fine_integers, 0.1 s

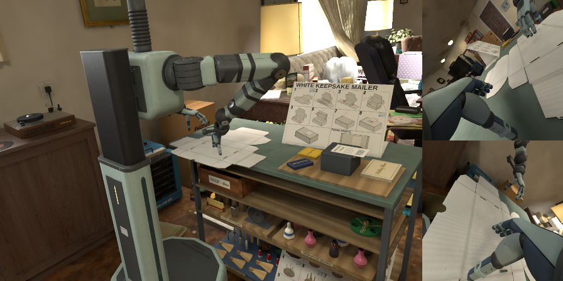R 306 -86 755, 0 2 -100, 57 82 1, 81, tips 13 -11 103, 18 88 105, 4 90 105, -11 90 102. L 478 207 766, 8 -31 -95, -44 84 -32, 81, tips 13 10 103, 18 -89 104, 4 -90 106, -11 -90 102. Base. Camera -658 -971 1283, 68 65 -35, 66 -74 -9
30603,-8565,75492,-9311,-29917,-259,8060,1261,-1069,10318,1767,8826,10452,354,8959,10544,-1054,8992,10217,47834,20716,76564,-7189,30060,-5115,8060,1260,1041,10327,1767,-8935,10414,351,-8981,10579,-1053,-9013,10209,0,0,0

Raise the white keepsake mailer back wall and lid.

30629,-8601,75478,-9344,-29895,-258,8060,1251,-1032,10330,1776,8897,10428,361,8892,10530,-1056,8988,10219,49180,21339,76306,-4684,30357,-5774,8060,1259,1028,10332,1776,-8899,10427,348,-9001,10576,-1057,-9013,10209,-13,-5,0
